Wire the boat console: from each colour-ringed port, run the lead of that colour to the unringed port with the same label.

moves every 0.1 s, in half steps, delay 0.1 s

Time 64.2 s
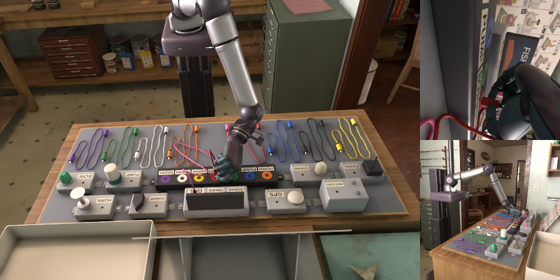C543 R489688409419553477525496403002t514535606i518558610m507545563r490543556l478542551e495581482

Rt506523485i505477482m500500501r500500501
Rt505515492i503486489m500499504r500500503l501498502
R499498503t504501499i501499496m500500507r501497505l501498506
R499498503t503495500i499506498m500499509r500498508
Rt503494500i498507498m500499508l500499503
Rt501494501i498507500r500500504l500500502
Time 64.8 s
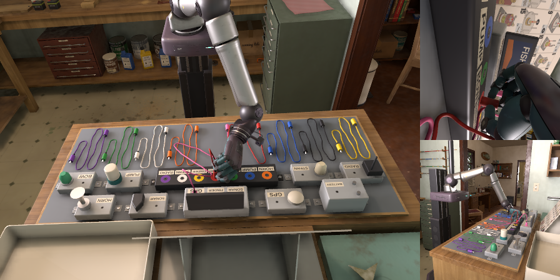C543 R489687409419553477525496403004t517534606i519560607m507544569r490541561l479540556e495581482

Rt500498500i499502500r500500502l500500502
hold
R506494504501500497500t499491501i499509500r500500501
R526480511502500495500t498485504i498515503l500500501
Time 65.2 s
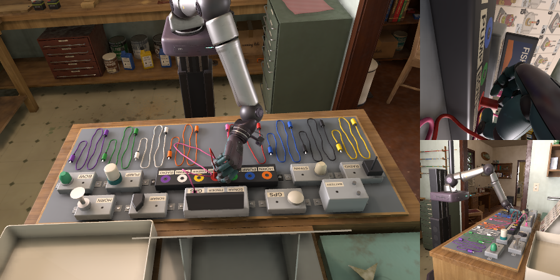C543 R489687409419553477525496403011t518529606i517565607m507543574r490541565l478540558e495581482

R552462519504500483500t498486503
R575444529510500461500
R587432537514504440500l501499501
R588428543514512425500
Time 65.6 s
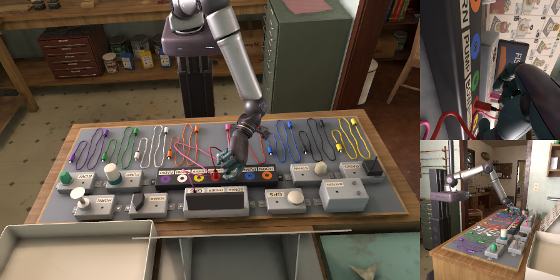C543 R496683411423560478525496403033t516514609i516580610m507543574r490541566l478540559e494576483

R584432549506524421500
R580440555494542429500
R577452559484556442500
R570462557478568453500
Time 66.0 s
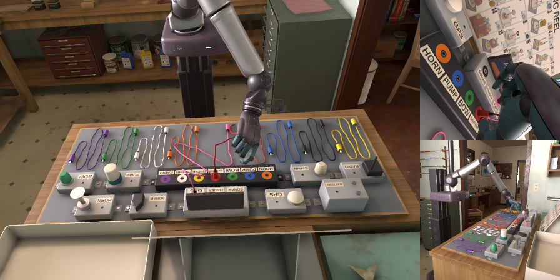C543 R511674418452586487512491401034t516513609i515580610m507543574r490541566l479539560e486561488

R564472558474574459500
R556480555471578462500
R549488555468578466500
R546494552468578466500
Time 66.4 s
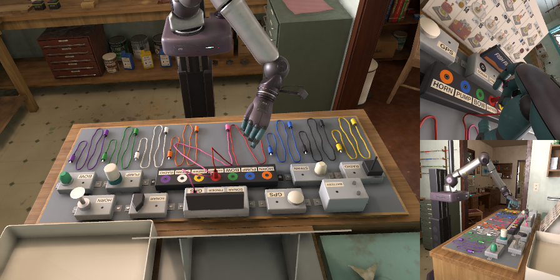C543 R523669427470595489470480407034t516513609i515580610m507543574r490541566l479539560e492560491

R545502550465576465500t501509497i501491497
R542506547465574463500t502513497i502488497
R539514546462572462500
R537520545461572460500t501508499i501495500
